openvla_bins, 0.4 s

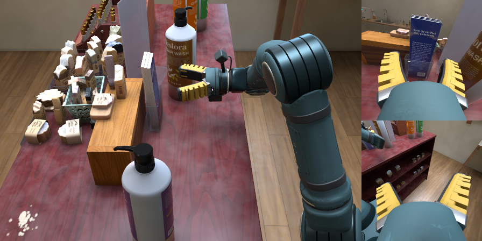R 648 -111 801, -57 -21 79, 72 -59 36, 87. L 2 -100 967, -100 2 8, 4 -66 75, 71. Camera 700, -2 -75 -66

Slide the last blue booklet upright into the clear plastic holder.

128 128 128 128 128 128 254 132 127 127 128 128 128 205
